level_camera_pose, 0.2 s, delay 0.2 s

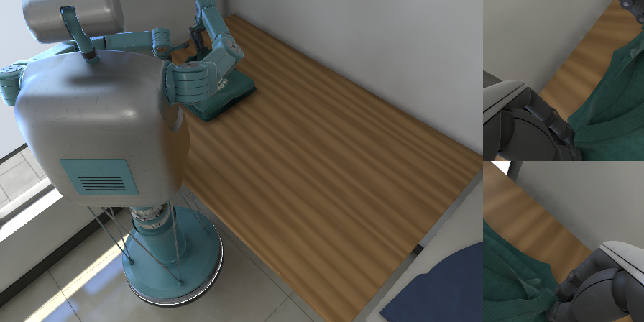R -228 1008 1340, 13 98 -16, -63 21 75, 0, tips 15 38 125, 22 50 126, 3 48 124. L -357 1021 1220, 6 99 -10, 51 -12 -85, 0, tips 14 -35 125, 21 -50 125, 3 -49 125. Base. Camera 1888, -4 80 59, 100 6 0
R443752585513598484437521575000t500500500i500500500m500500500 L411755555506599490551488415000t500500500i500500500m500500500 B500500500

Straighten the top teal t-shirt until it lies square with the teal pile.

Rt505536482i497476488m502492495 L410755555506599490551488415000t505465483i497523488m502510494
